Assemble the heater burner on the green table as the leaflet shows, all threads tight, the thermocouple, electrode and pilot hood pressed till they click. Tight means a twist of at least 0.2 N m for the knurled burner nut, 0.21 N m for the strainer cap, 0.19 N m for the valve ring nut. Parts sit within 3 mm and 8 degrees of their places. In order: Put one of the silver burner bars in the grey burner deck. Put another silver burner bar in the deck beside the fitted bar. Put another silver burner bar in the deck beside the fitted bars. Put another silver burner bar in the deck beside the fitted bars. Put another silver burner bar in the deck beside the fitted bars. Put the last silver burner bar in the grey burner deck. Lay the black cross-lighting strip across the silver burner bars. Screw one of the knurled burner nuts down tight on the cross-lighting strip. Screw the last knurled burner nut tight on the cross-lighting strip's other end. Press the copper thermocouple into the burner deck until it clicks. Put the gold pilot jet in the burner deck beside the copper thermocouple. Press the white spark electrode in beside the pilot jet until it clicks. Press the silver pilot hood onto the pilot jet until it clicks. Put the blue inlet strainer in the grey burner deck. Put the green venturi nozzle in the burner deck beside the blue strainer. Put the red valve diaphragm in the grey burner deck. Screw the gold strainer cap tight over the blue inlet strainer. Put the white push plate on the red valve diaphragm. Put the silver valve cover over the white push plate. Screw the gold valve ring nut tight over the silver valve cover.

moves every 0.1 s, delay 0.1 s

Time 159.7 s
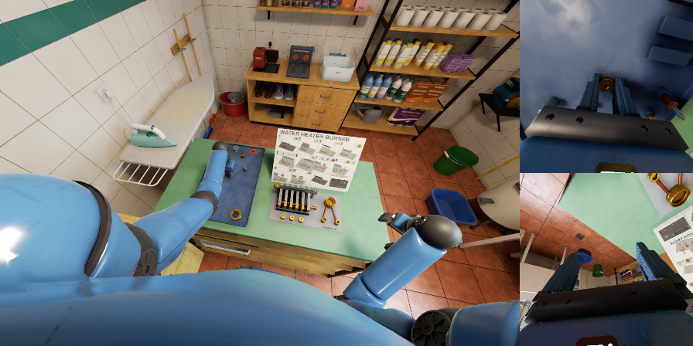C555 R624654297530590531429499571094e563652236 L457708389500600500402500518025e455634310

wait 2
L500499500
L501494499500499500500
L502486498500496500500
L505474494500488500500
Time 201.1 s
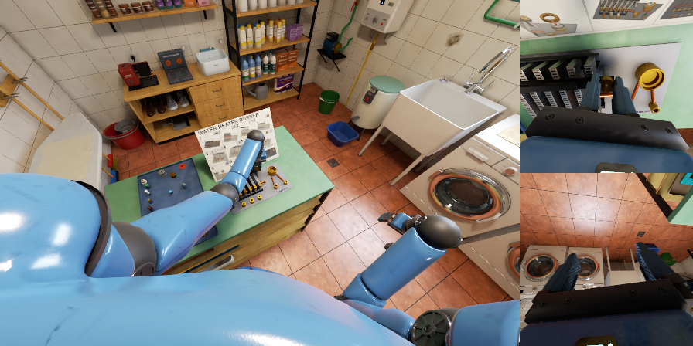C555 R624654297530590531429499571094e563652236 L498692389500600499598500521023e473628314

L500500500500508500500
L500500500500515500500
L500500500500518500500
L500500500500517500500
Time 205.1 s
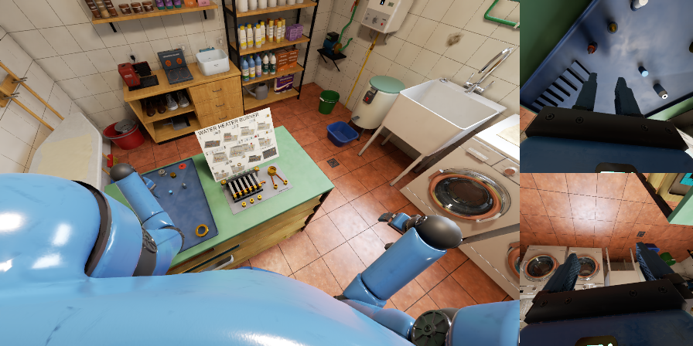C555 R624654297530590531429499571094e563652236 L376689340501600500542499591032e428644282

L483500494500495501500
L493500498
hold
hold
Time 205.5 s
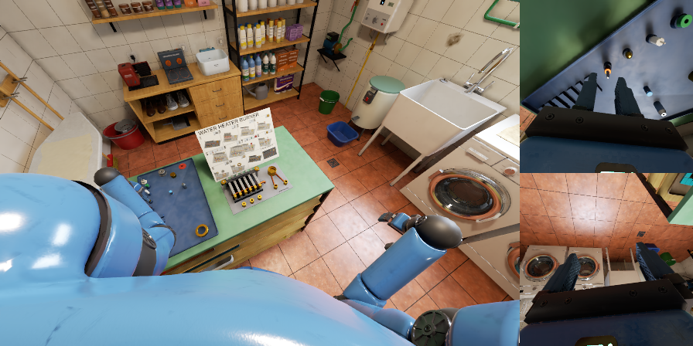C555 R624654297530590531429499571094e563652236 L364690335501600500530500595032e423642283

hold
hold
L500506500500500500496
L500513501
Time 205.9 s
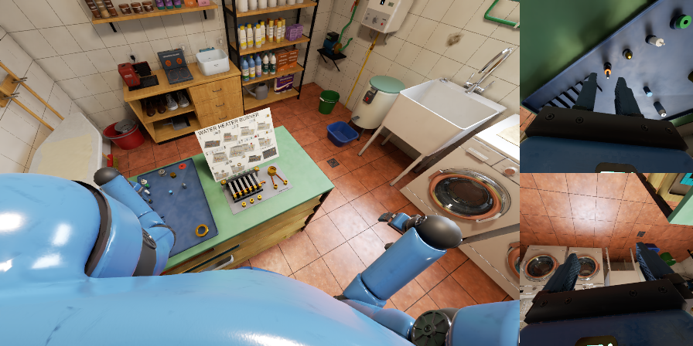C555 R624654297530590531429499571094e563652236 L364690336501600500531500595032e423642283

L500520502500500501500
L500524502
L500524500
L500521500
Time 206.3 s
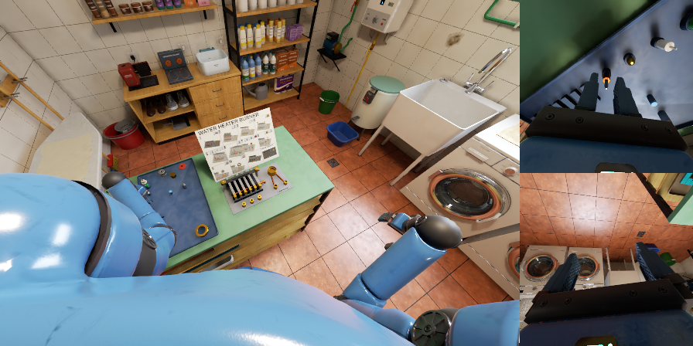C555 R624654297530590531429499571094e563652236 L364699336500600500531500595028e423642283

L500514500
L500506500
hold
L500500499
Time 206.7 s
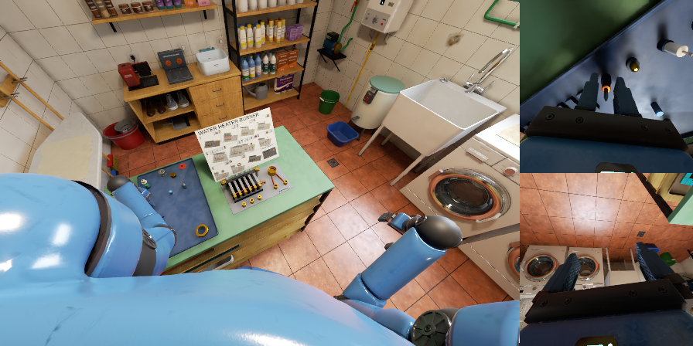C555 R624654297530590531429499571094e563652236 L364704336500600500531500595028e424642283

hold
hold
L500500500500500500472
hold
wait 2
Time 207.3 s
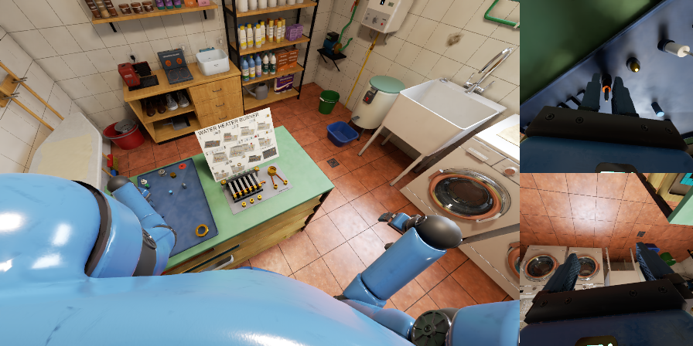C555 R624654297530590531429499571094e563652236 L364704336500600500531500595023e424642283

hold
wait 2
L500499500
L500497500
L500490500
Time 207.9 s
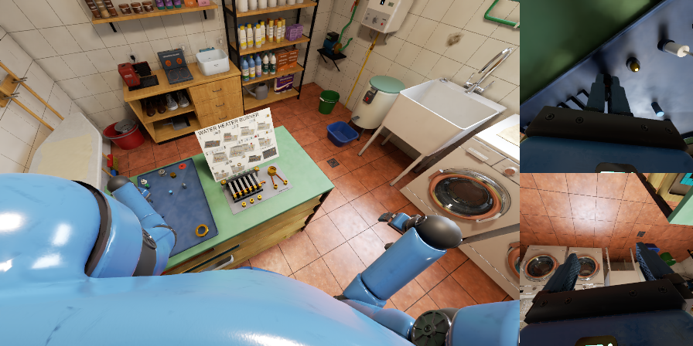C555 R624654297530590531429499571094e563652236 L364704336500600500531500595012e424642283

L501482500
L508473500500502500500
L519468500500505500500
L536478501500510499500
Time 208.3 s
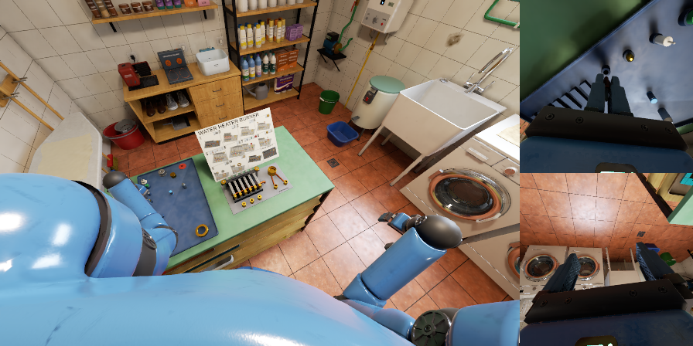C555 R624654297530590531429500571094e563652236 L367695336499600500533500595012e425643282

L553490503500515499500
L564498503500518500500
L569500504500519500500
L571501503499520499500
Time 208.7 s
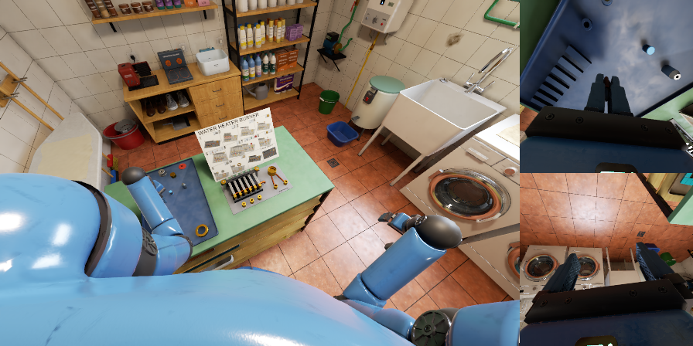C555 R624654297530590531430500571094e563652236 L390691337499600500553500585012e437648276

L570501503499520499500
L570501503500520499500
L570501503500520499500
L570503503500520499500
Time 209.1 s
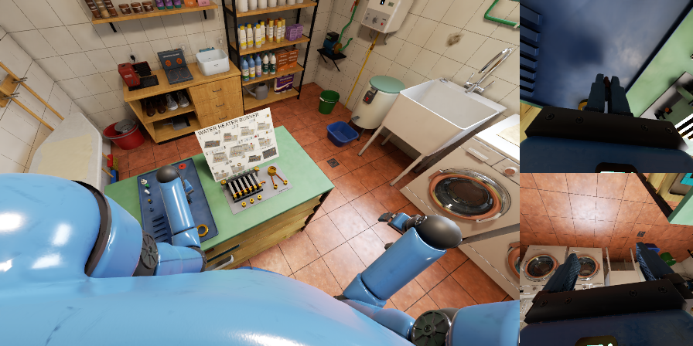C555 R624654297530590531430500571094e563652236 L421691339499600500576501565012e448651268

L571504504500520499500
L571505504500520499500
L570506503500520498500
L569506503500519498500
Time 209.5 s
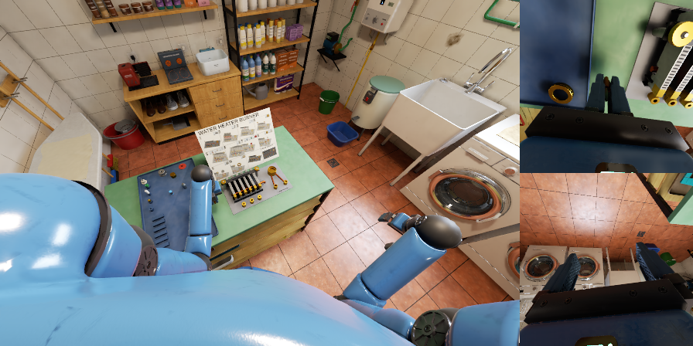C555 R624654297530590531430500571094e563652236 L451692341499600500592501539012e453652263

L566506504500518499500
L556505503500516499500
L544504502500513499500
L527503502500508499500
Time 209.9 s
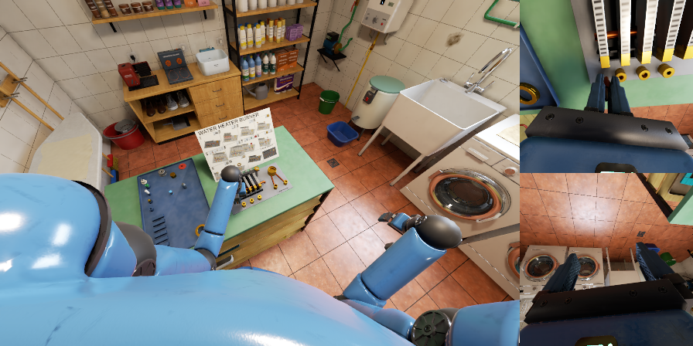C555 R624654297530590531430500571094e563652236 L477695342499600500599501515012e456651266

L513502501
L505501500500501499500
hold
hold
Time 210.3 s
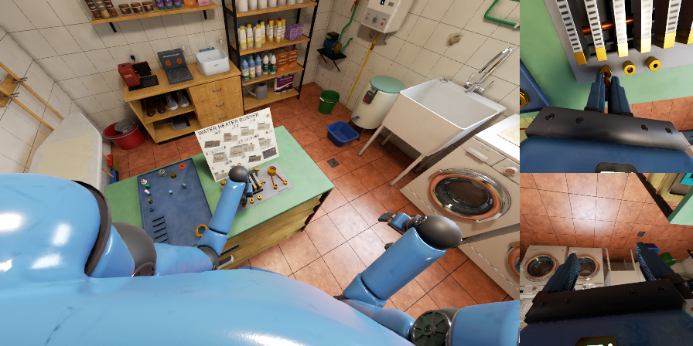C555 R624654297530590531429499571094e563652236 L483695343500600500600500510012e458651268

hold
L499505501
L499509501
L499508501
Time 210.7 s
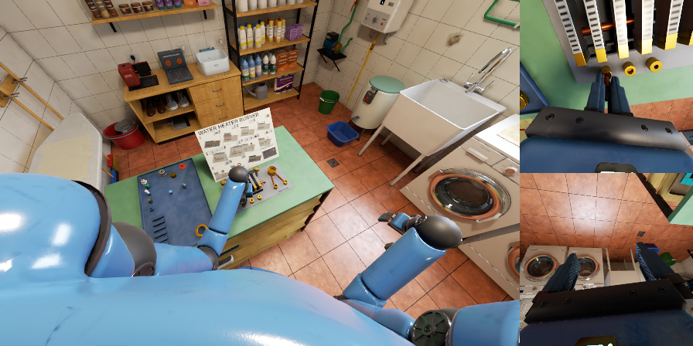C555 R624654297530590531429499571094e563652236 L483697343500600500600500510012e458651268

L500505500
L500503500
hold
hold
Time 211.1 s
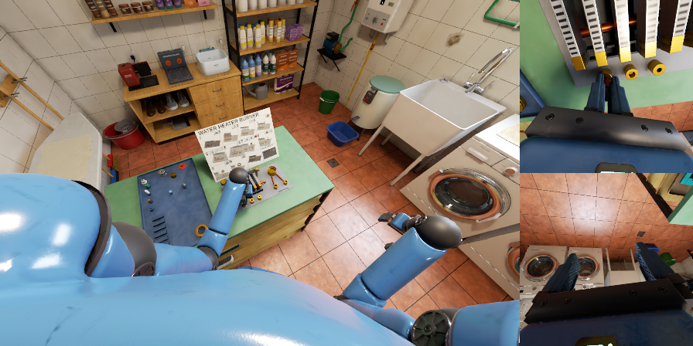C555 R624654297530590531429499571094e563652236 L483699343500600500600500510012e458651268

hold
L500502500
L500505500
L500507499
L500508499
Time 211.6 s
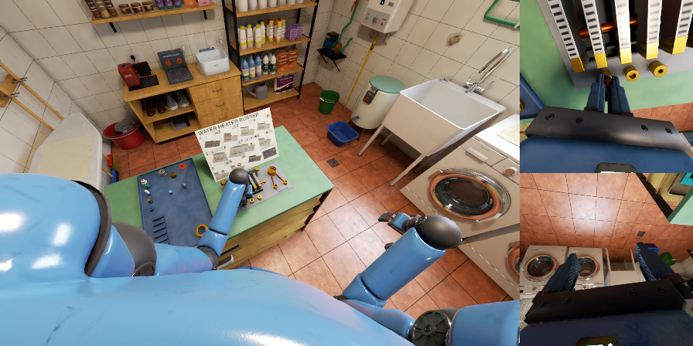C555 R624654297530590531429499571094e563652236 L483701343500600500600500510012e458651268

L500508500
L500507500
L500509500
L500509500
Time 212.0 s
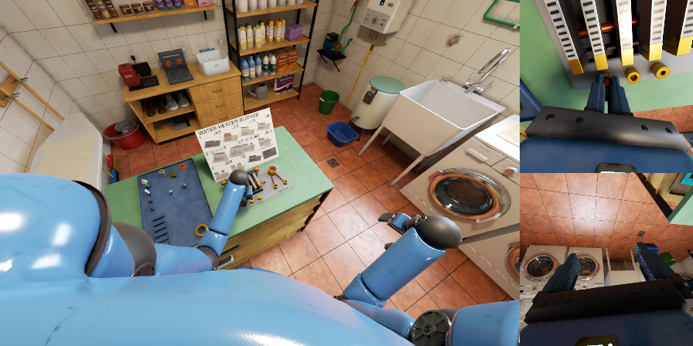C555 R624654297530590531429499571094e563652237 L483702344500600500600500510012e458651268

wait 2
L500506500
L500502500
L500500500
L500498500
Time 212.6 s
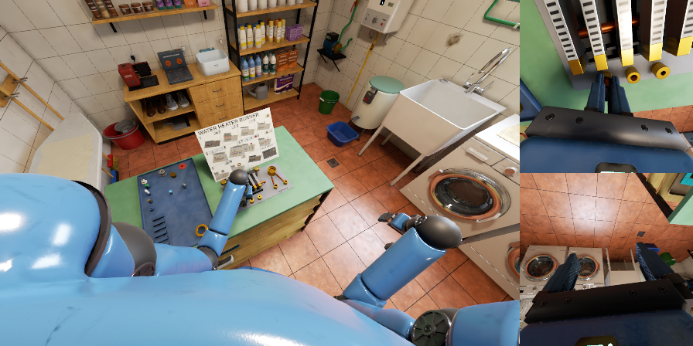C555 R624654297530590531429499571094e563652236 L482702343500600500600500510012e458651268

L500497500
hold
hold
L500499499
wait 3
L500499500
hold
hold
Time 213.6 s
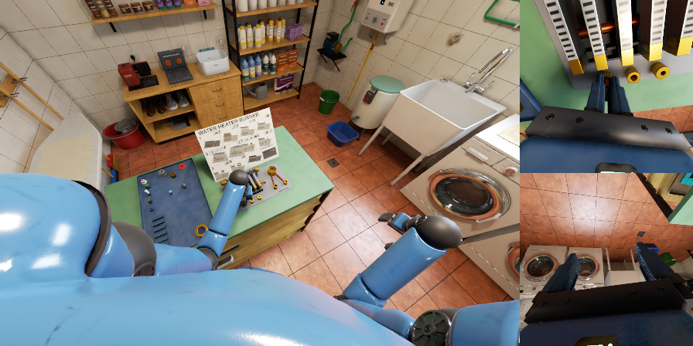C555 R624654297530590531429500571094e563652236 L482702343500600500600500510012e457651267

hold
L500500500500500500514
hold
hold
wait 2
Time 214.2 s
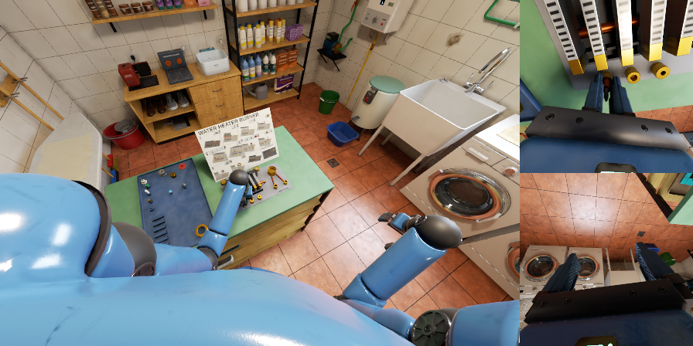C555 R624654297530590531429499571094e563652236 L482702343500600500600500510023e458651267

hold
L500499499
L500497499
L500494500
L500488500
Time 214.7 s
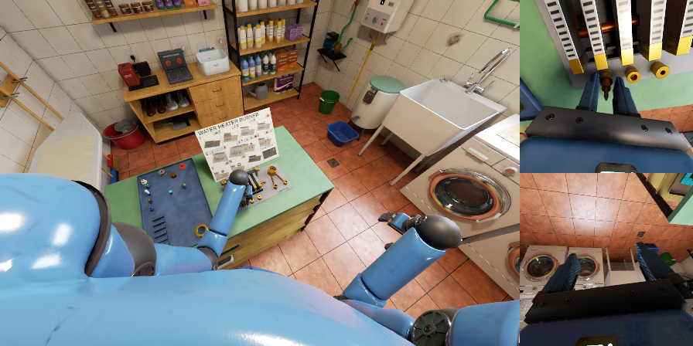C555 R624654297530590531429499571094e563652236 L482702343500600500600500510026e457651267

L500481500
L498473500
L493471501500498500500
L479480501500494500500
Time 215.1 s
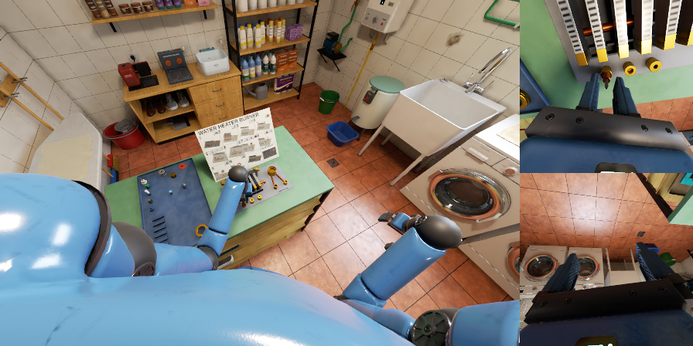C555 R624654297530590531429499571094e563652236 L482694343500600500600500510026e458651268

L464492502500491500500
L448500502499487500500
L437503503499484501500
L433504503500482501500
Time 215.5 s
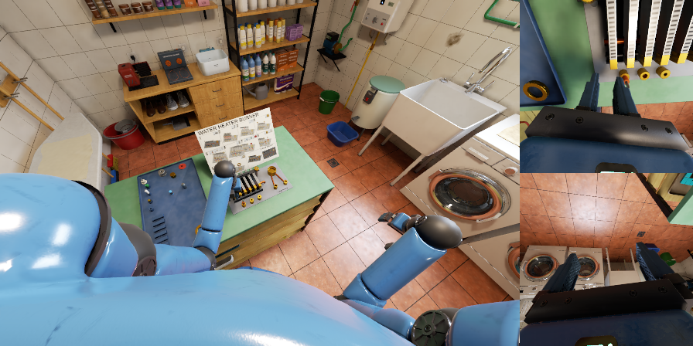C555 R624654297530590531429499571094e563652236 L467689344501600500597499523026e455651267

L432504503500482501500
L432504503500482501500
L432504504500482501500
L431504504500482501500
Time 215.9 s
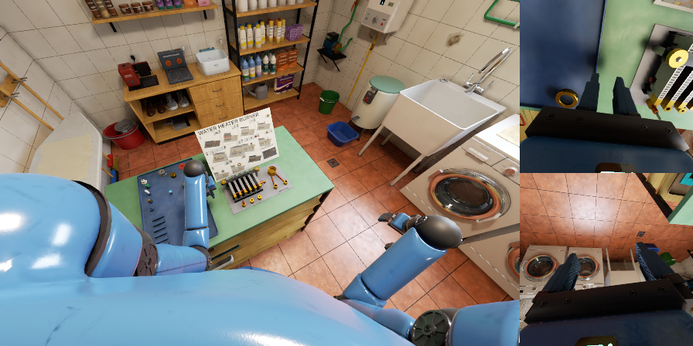C555 R624654297530590531429499571094e563652236 L438690345501600500588500548026e451651269

L431504504500482501500
L431505504500483501500
L431505503500483501500
L432504503500482501500
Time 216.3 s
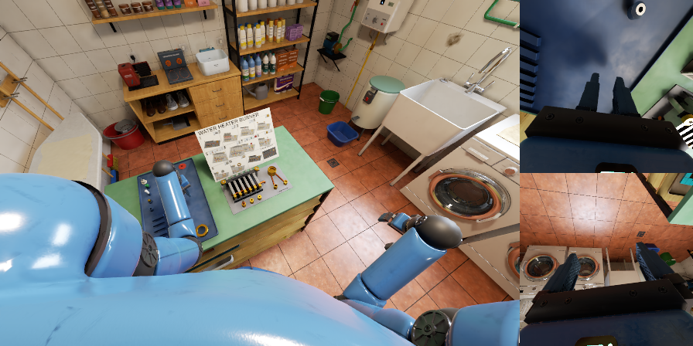C555 R624654297530590531429499571094e563652236 L407692346501600500571500570026e443649277

L432504504500482501500
L433504504500482501500
L436503504500483501500
L446503503501486502500
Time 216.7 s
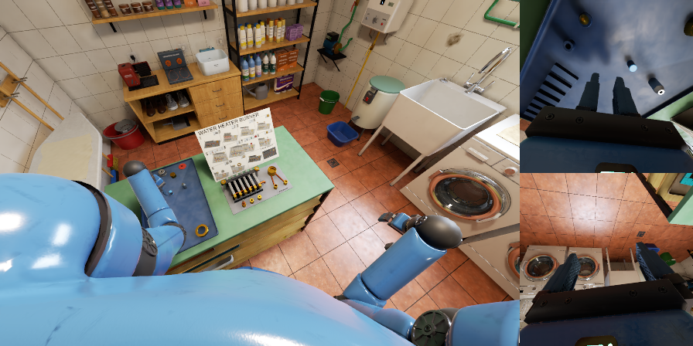C555 R624654297530590531429499571094e563652236 L378694347501600499550500587026e428643286

L459502503501490502500
L476501502500494501500
L489500501500497501500
L497500501
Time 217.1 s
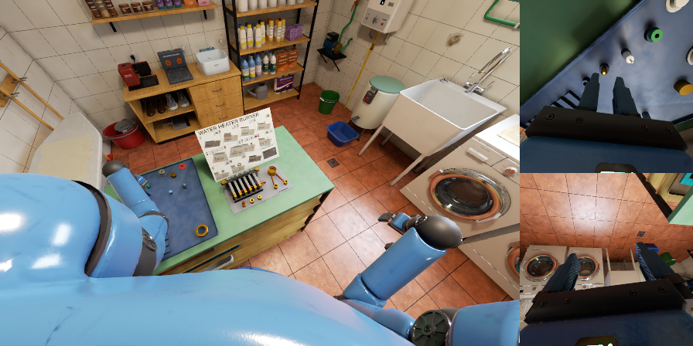C555 R624653297530590531429499571094e563652236 L360696348501600500535500594026e417636292

hold
L500500500500500500500
L500500500
L500501500
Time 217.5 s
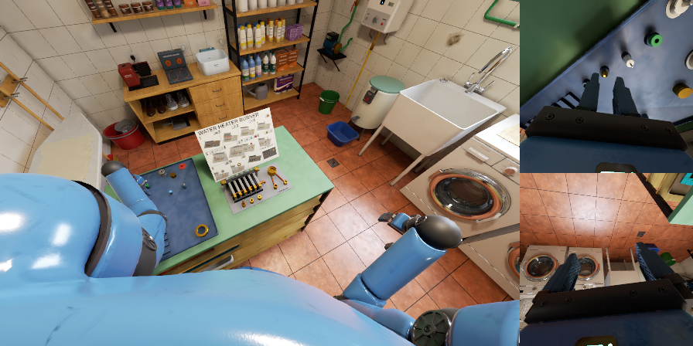C555 R624654297530590531429499571094e563652236 L359696348500600500535500594026e416635292

L500507499
L501514497
L501519497
L500520498
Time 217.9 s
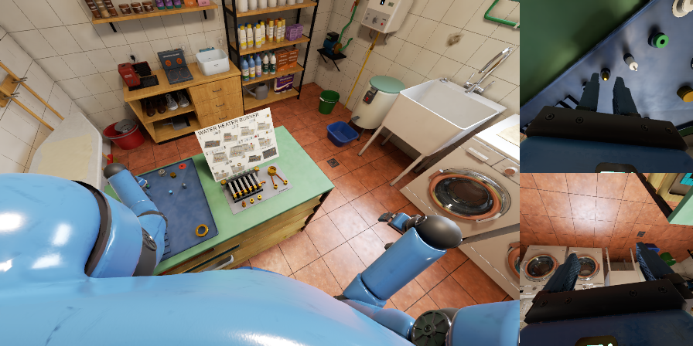C555 R624654297530590531429499571094e563652236 L359699348500600500535500594026e416635292

L500514499
L500507500
hold
L500500500
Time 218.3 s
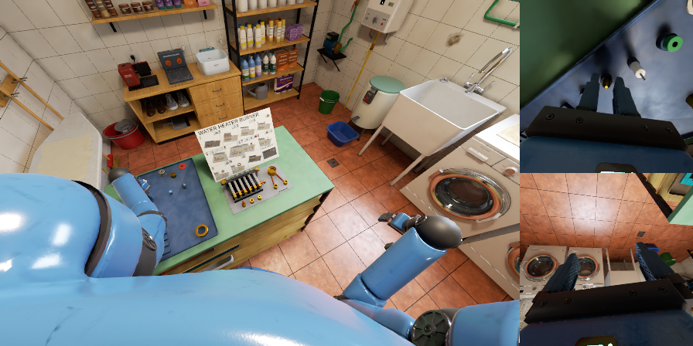C555 R624654297530590531429499571094e563652236 L359705347500600500535500594026e416635292

hold
hold
L500500500500500500474
hold
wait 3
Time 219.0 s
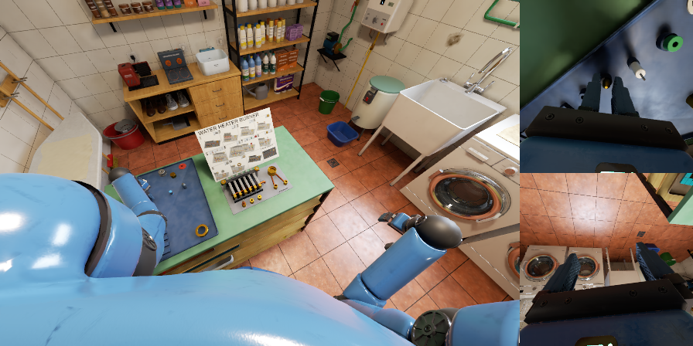C555 R624654297530590531429500571094e563652236 L359706347500600500535500594015e416635292

hold
hold
L500499500
L500496500
L500489500
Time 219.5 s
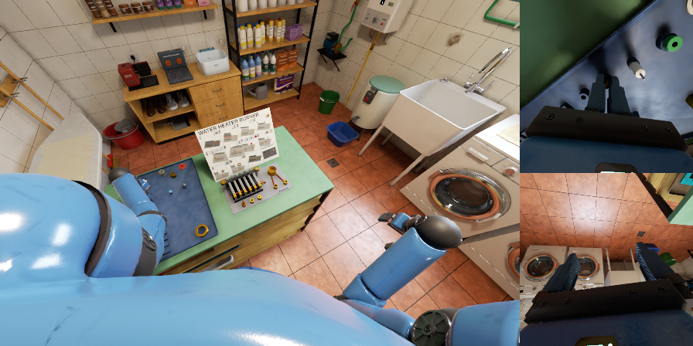C555 R624654297530590531429499571094e563652236 L359705347500600500535500594011e416635292

L502481500
L509468500500502500500
L519460499500505500500
L536469499500509500500
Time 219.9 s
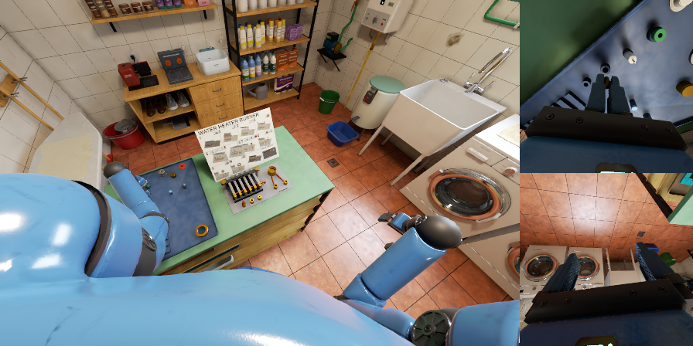C555 R624654297530590531429500571094e563652236 L362694347499600500537500593011e418637291

L551483500499513499500
L561494500499516499500
L565499500500517499500
L566501499500517499500
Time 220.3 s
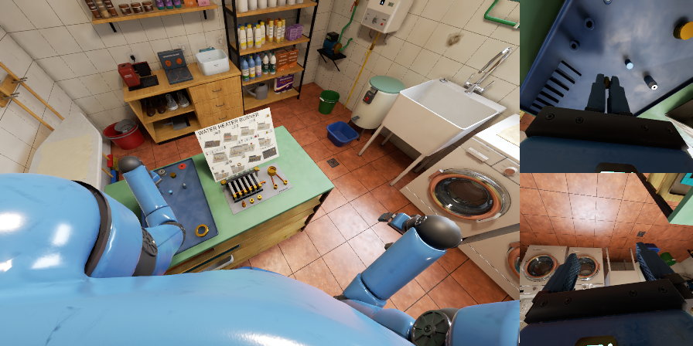C555 R624654297530590531430500571094e563652236 L381687348499600500552500585011e430643286

L566500500500517499500
L567500500500517499500
L567501500500517499500
L566501499499517499500
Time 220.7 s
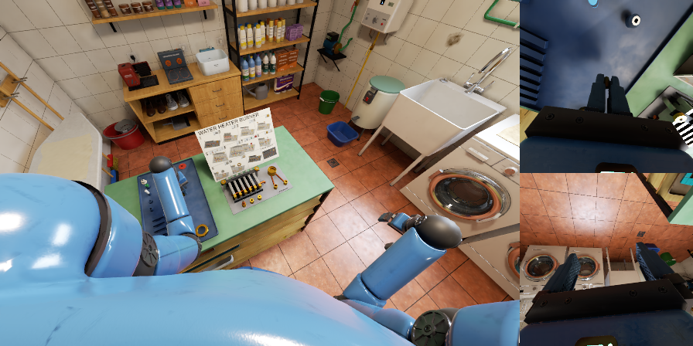C555 R624654297530590531430500571094e563652236 L413687348500600501574500567011e443649278

L566501500499517500500
L567501500500517500500
L567500499500517499500
L566500499500517499500
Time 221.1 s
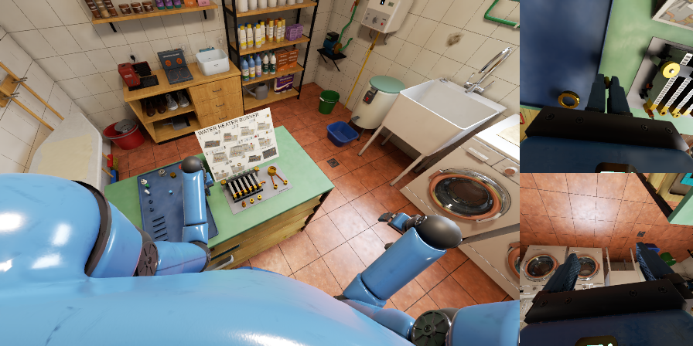C555 R624654297530590531430500571094e563652236 L442688348499600500589501546011e451650272

L567501500500518499500
L567501500500517499500
L565501500500517499500
L560502500500516499500
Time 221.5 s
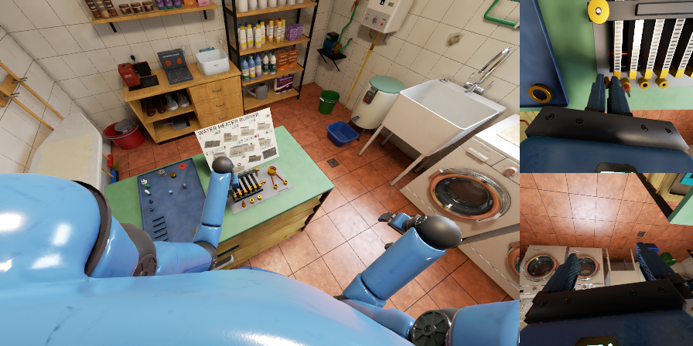C555 R624654297530590531430500571094e563652236 L471688348499600500598501521011e456651271

L553506500500513499500
L539515500500509499500
L525522500500506499500
L512519500500504499500
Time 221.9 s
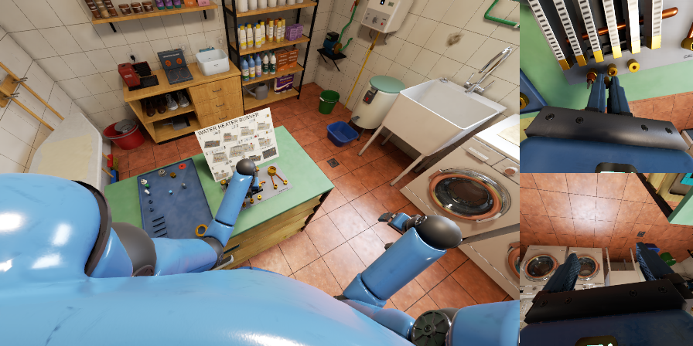C555 R624654297530590531429499571094e563652236 L490692348499600500600501504011e461650275

L504511500
L500505500
hold
hold
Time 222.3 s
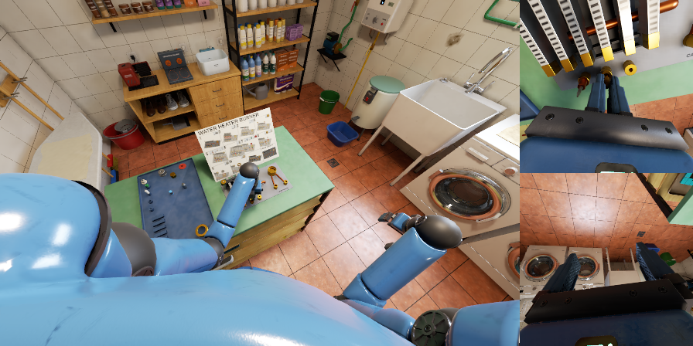C555 R624654297530590531429500571094e563652236 L493697348500600500600500502011e462650275

L501500500
L501505500
L500509500
L500508499
L500505499
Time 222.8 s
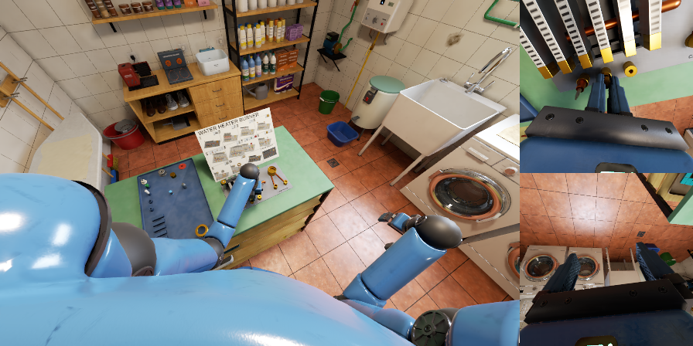C555 R624654297530590531429499571094e563652236 L493699348500600500600500502011e462650275

L500503500
hold
hold
hold
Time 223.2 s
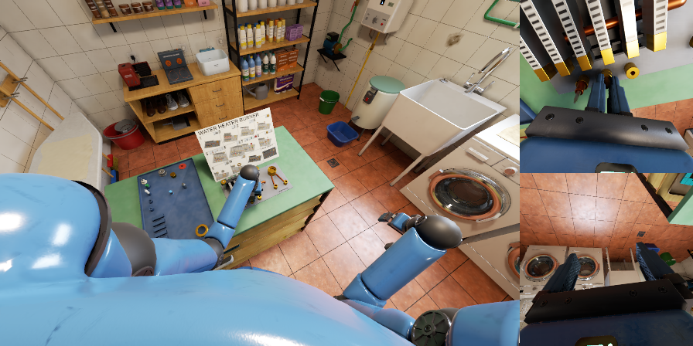C555 R624654297530590531429499571094e563652236 L493700348500600500600500502011e462650274

L500501500
L500503500
L500504500
L500503500
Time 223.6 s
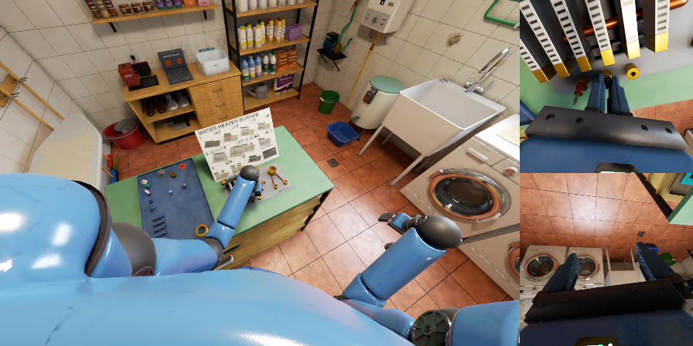C555 R624654297530590531429499571094e563652236 L493701348500600500600500502011e462650274

L500502500
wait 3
L500499500500500500515
hold
hold
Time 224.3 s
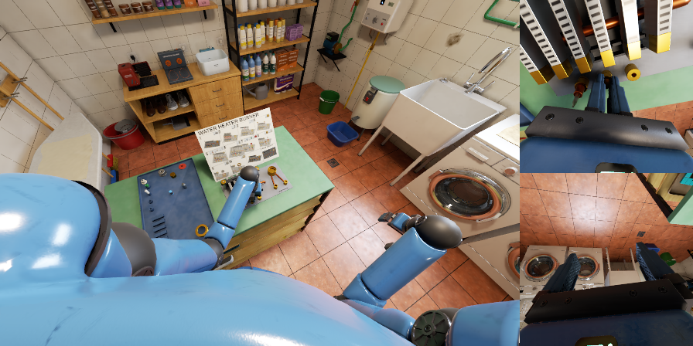C555 R624654297530590531429499571094e563652236 L493702348500600500600500502011e462650274

hold
hold
hold
L500495500
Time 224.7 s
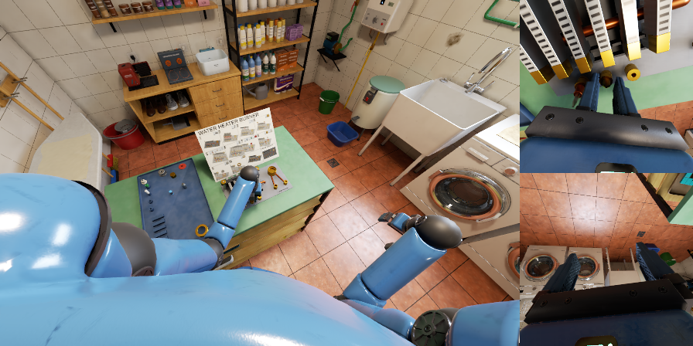C555 R624654297530590531429499571094e563652236 L493702348500600500600500502026e462650274

L500486500
L498477500500499500500
L494469500500498500500
L482472501499496500500
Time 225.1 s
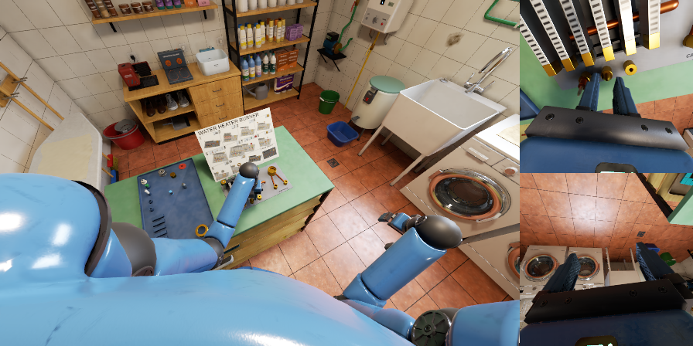C555 R624654297530590531429499571094e563652236 L492696348500600500600500502026e462650275

L465484503499492500500
L450495504500488500500
L439500505500485500500
L434501506500484501500
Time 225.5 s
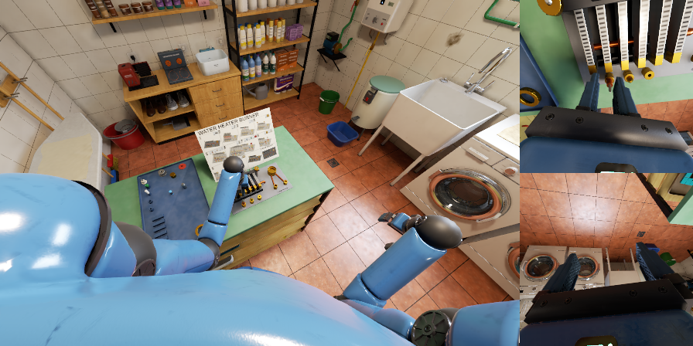C555 R624654297530590531429499571094e563652236 L475688349501600500599499517026e458650274

L433501506500484501500
L434501506500484501500
L434501506500484501500
L433501506500484501500
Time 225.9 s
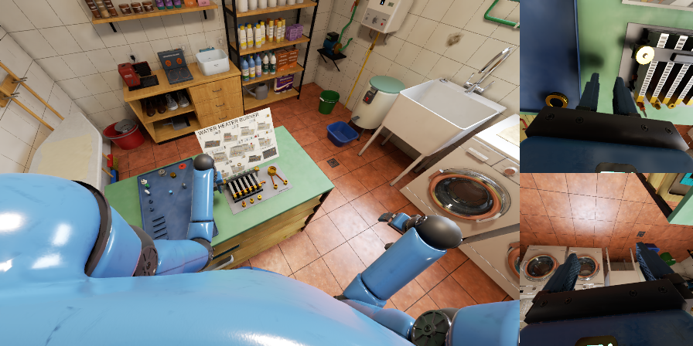C555 R624654297530590531429499571094e563652236 L446689352501600500592499540026e453650274

L433501506500484501500
L433501506500484501500
L432501506500484501500
L432500506500484501500
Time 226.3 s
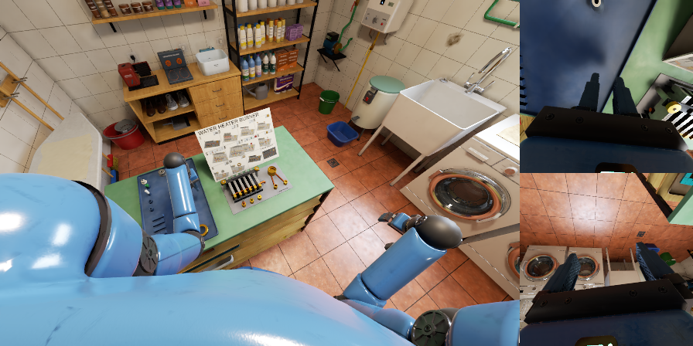C555 R624654297530590531429499571094e563652236 L416689354501600500579500561026e445648280

L433500506500484501500
L433501507500483501500
L433501507500484501500
L433500507500484501500
